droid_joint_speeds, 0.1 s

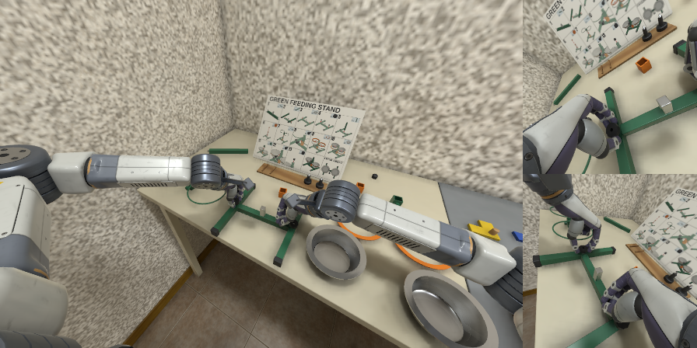R joints 69 31 -78 113 55 -60 60, 485 45 888, -16 30 -94, 87 49 1, 0, tips 16 41 124, 24 50 125, 5 47 122, -10 41 61, -21 40 55. L joints 96 58 -106 120 53 -63 69, 532 214 889, -2 1 -100, -100 7 2, 20, tips 16 -26 124, 24 -61 126, 6 -60 125, -10 -40 61, -21 -40 56. Torso joints 630. Base. Head 14 39. Camera 132 22 1354, 76 19 -62, 24 -97 0

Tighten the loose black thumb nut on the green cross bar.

[0.02, 0.00, 0.01, 0.01, 0.02, -0.02, 0.00, 1.00, 0.000, 0.000, 0.000, 0.000, 0.000, 0.000, 0.000, 0.000, 0.000, 0.000, 0.000, 0.000, 0.000, 0.000, 0.000, 0.11, 0.15, -0.08, -0.27, 0.94, 0.77, -2.00, 0.95, 0.000, 0.000, 0.000, 0.000, 0.000, 0.000, 0.000, 0.000, 0.000, 0.000, 0.000, 0.000, 0.000, 0.000, 0.000, -0.009, 0.000, 0.000, 0.00, 0.00, 0.00]
